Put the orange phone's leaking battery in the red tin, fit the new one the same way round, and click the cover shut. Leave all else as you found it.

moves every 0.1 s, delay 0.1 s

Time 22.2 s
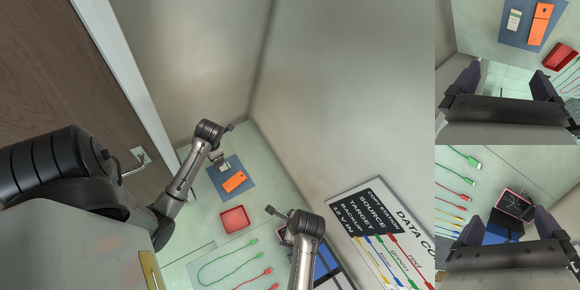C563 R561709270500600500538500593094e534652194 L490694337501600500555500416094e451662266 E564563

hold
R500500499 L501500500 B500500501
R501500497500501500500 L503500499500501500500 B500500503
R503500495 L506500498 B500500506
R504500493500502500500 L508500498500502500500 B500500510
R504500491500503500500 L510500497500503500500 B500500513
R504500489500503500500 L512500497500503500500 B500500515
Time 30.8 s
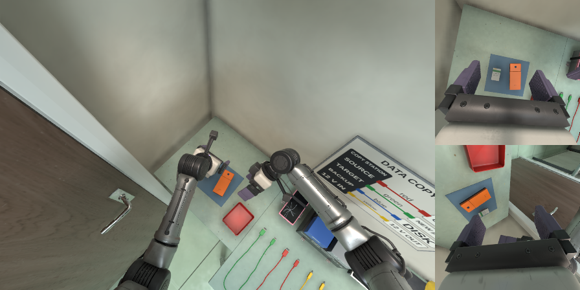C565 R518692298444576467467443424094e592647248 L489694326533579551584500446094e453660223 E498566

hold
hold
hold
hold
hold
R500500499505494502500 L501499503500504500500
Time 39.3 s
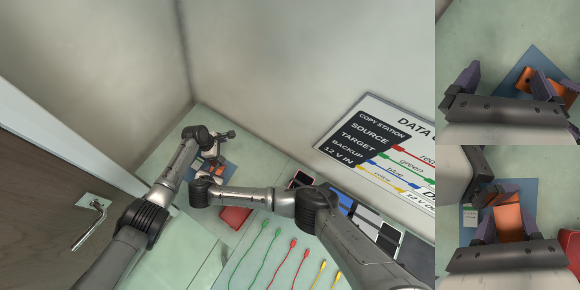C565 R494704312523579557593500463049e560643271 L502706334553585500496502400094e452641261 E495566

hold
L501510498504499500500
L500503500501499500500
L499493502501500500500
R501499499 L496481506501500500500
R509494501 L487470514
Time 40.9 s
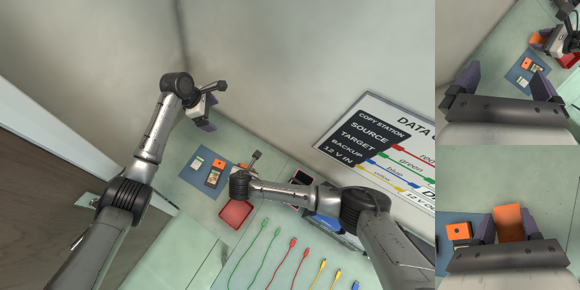C566 R525709317521582554593500464049e587639269 L494653350553585499497500400094e445628275 E495566

L508471502
L504485500
hold
R499501500
hold
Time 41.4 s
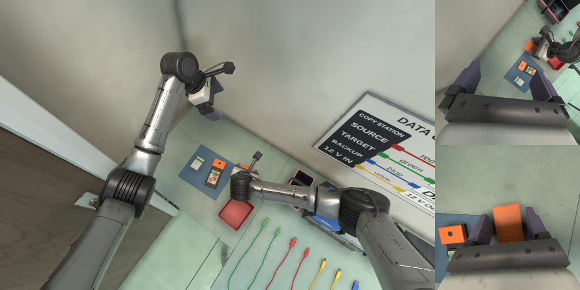C566 R526710317521581554593500464064e587639269 L497643350553585498497500400094e446625277 E495566

hold
hold
R500489500
R497477499
R486469499500500500497
R473470497499500500496
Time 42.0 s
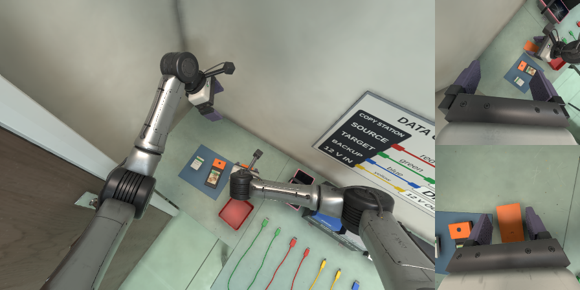C566 R523702316521581554593500464064e588637270 L497643350553585498497500400094e446625277 E495566

R461477496
R455485495499501500500
R454488494499501501497 L500500500
R456489494499500501496e462501508
R466495496499500500500
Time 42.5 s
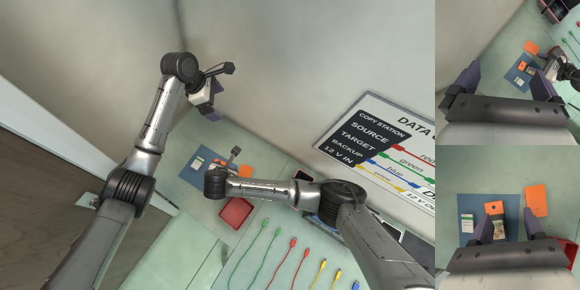C566 R501693313520583552593500463056e570638275 L497643350553585498497500400094e446625277 E495566

R477502498
R490504498
R497503499
hold
hold
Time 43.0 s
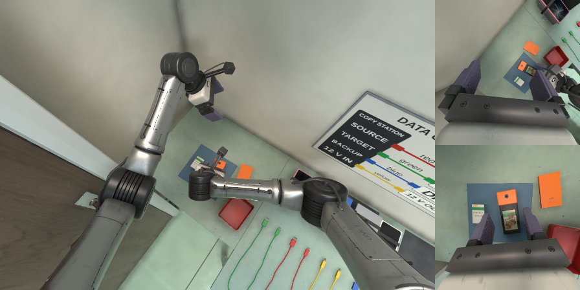C566 R494694313521583552593500463056e564639275 L497643350553585498497500400094e446625277 E495566

hold
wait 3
R500499501
R500499502
hold
hold
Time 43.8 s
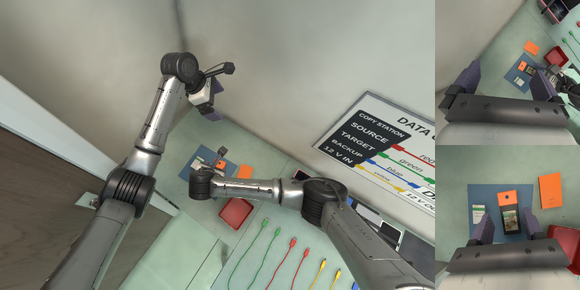C566 R494693313521583552593500463056e564639275 L497643350553585498497500400094e446625277 E495566

hold
R500509500500500500495
R500519500500500500492
R500525500
R500526500
R500522500
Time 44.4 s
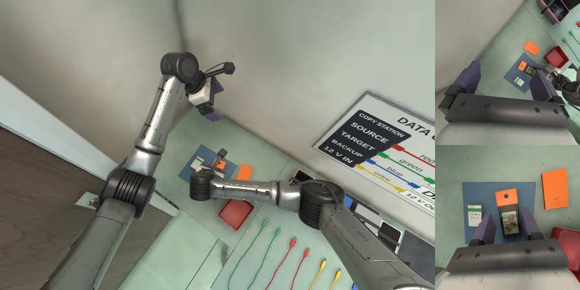C566 R494702313521583552593500463048e561641273 L497643350553585498497500400094e446625277 E495566

R500515500
R500507500
hold
hold
R500500500499500500471
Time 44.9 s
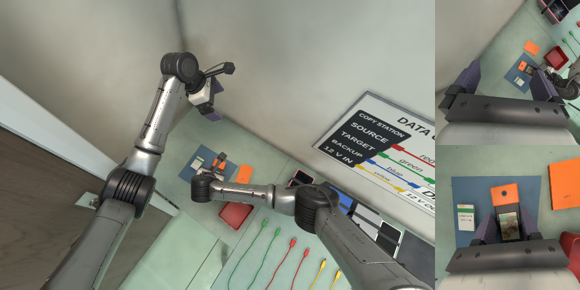C566 R494707313521583552593500463048e560642272 L497643350553585498497500400094e446625277 E495566

hold
hold
hold
hold
hold
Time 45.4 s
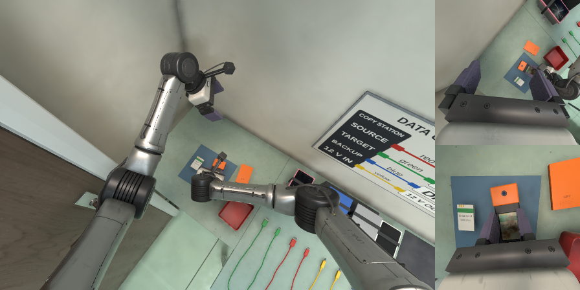C566 R494707313521583551593500463033e560642272 L497643350553585498497500400094e446625277 E495566

hold
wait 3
R500493500
R501484498
R505474493500501500500
R510469486500503500500
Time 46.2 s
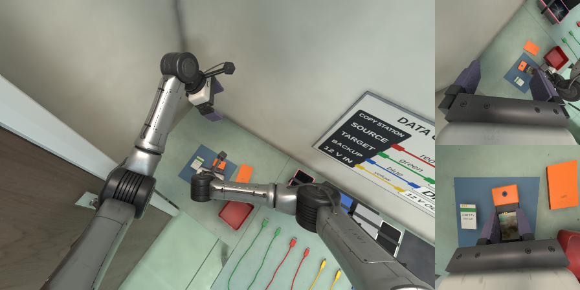C566 R495702313521583551593500463033e563641273 L497643350553585498497500400094e446625277 E495566

R517476474500506500500
R524487464500508500500
R527496458500509500500
R528499457500509499500
R527500458500509499500
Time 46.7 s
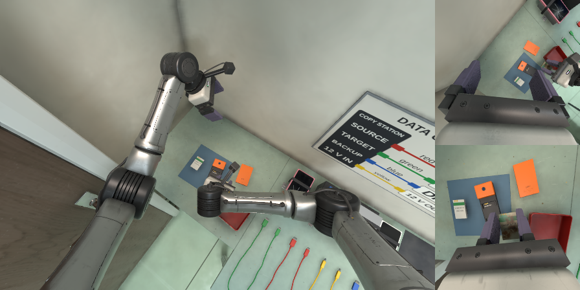C566 R506693296526584548588501452033e576644266 L497643350553585498497500400094e446625277 E495566

R526502459500509499500
R520506468500507500500
R513508479500504500500
R506506491
R502503497
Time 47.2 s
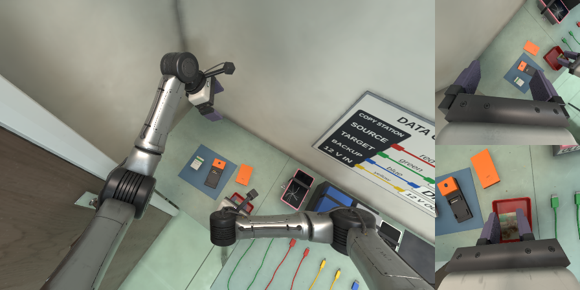C566 R516695279532583545582500442033e583647258 L497643350553585498497500400094e446625277 E495566

hold
R500501500
hold
hold
hold
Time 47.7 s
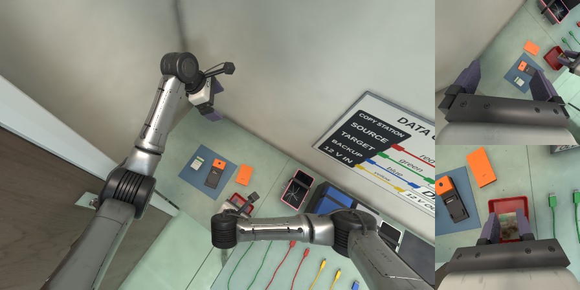C566 R517696279532583545581500442033e583648257 L497643350553585498497500400094e446625277 E495566

R499509500
R499519501500501500500
R499524500
R499524499
R500519499
